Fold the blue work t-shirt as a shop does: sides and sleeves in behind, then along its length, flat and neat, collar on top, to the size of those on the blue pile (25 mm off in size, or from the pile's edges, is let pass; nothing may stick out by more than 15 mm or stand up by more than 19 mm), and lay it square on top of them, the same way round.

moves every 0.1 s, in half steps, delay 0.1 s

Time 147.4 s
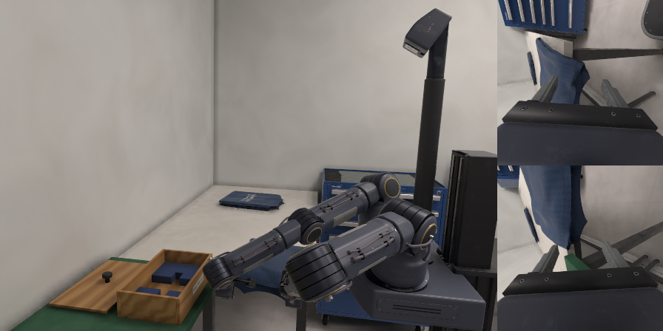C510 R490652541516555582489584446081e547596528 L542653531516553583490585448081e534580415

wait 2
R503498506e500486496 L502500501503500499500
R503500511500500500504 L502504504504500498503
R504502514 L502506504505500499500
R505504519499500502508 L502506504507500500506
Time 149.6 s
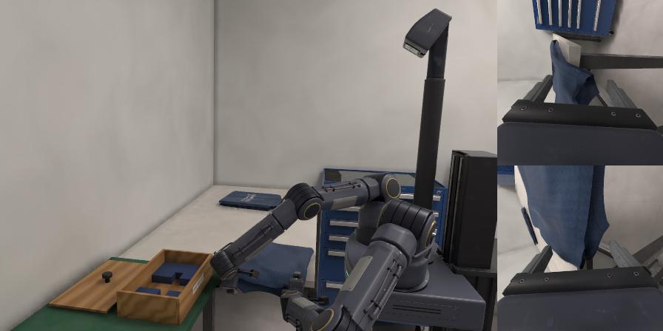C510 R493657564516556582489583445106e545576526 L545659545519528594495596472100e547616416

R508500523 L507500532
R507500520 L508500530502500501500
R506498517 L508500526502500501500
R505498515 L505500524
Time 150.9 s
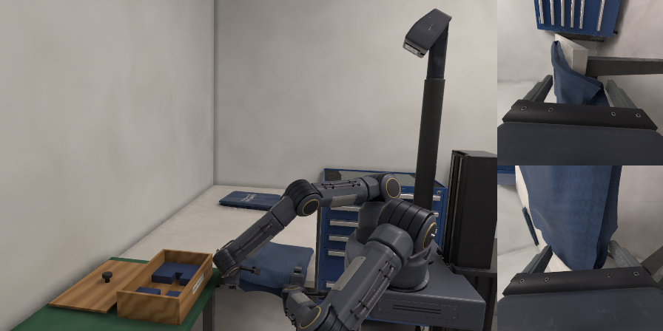C510 R494657571516555582489584446106e544573527 L547659555519526595495596474100e542620425

R501496498500500500493 L503496499
R500494496 L501494498
R501492494502500501486 L502494497
R500492493 L501492494500500500489
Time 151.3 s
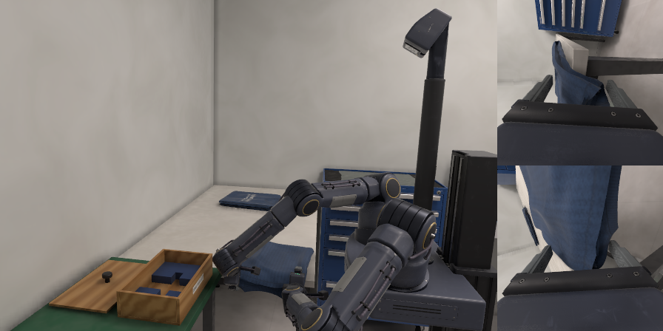C510 R494657570516555582490584446106e544573527 L547659554518526595495597475097e543620424

R500492493503500499482 L501490494500500500482
R500492493 L500488496
R501492494501500498493 L502490497500500500493
R500492496500500500500 L501490498
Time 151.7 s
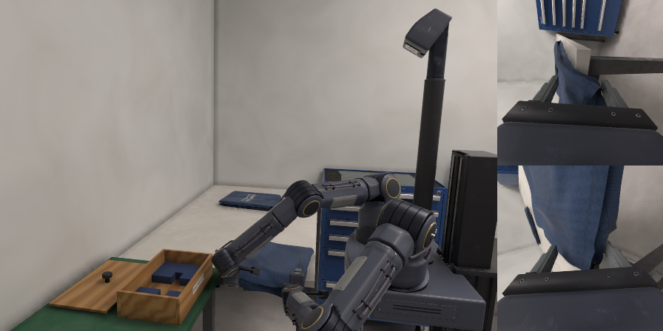C510 R494655568516553583490585448085e544574526 L547657553518526595495597475079e543618423

R500492496502500501492 L501490498500500500494
R500490496 L501490498
R500490496503500499492 L501490498500500500493
R502490497 L501488498
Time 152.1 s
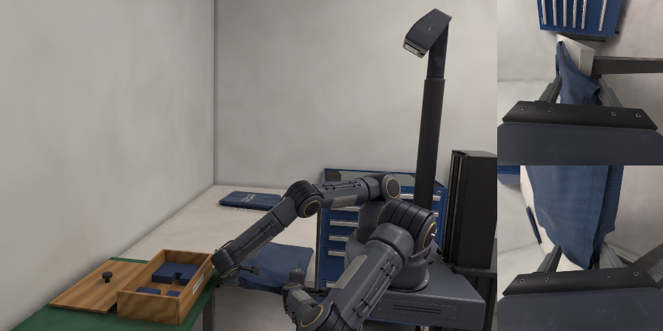C510 R493654567516553583490585448070e545574525 L547655552518525595495597475066e543617422

R501492498503500499493 L503488499498500499493
R501492498 L503488499
R501492498502500501493 L503488499499500502495
R503492499 L502488501499500502500
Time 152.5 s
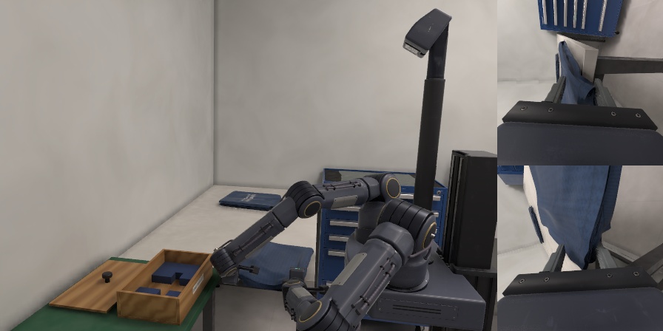C510 R493652566516551584490586450055e545574525 L547653551518526595496597474052e541614422

R503492499503500499497 L502490501499500502497
R503494499 L502492501
R502496501 L500494500
R502496501
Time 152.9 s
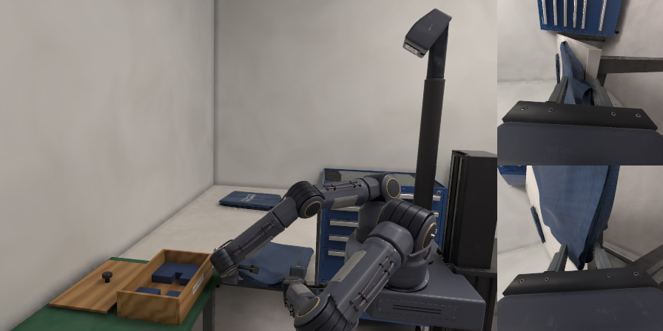C510 R493651565517550585491587451045e545574525 L547651551518527595495596474044e540612421

hold
hold
R502496501 L503498499
R503494499500500500497 L501496498498500499495
R501494498 L502496497
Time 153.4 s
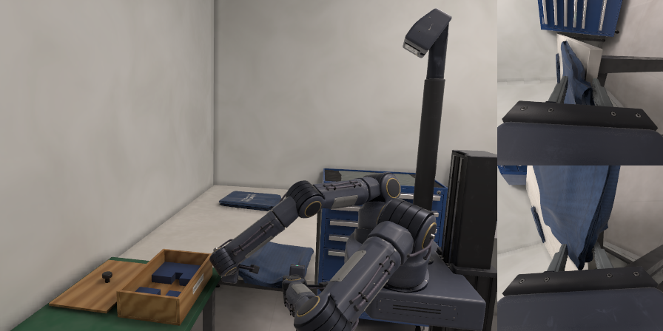C510 R493651565517550585491587451045e545574525 L546651551518527595495596474044e540612421

R501494498503500499494 L502496497500502500492
hold
R503496502502500501490 L501498498500500500495
R502498504502500501500
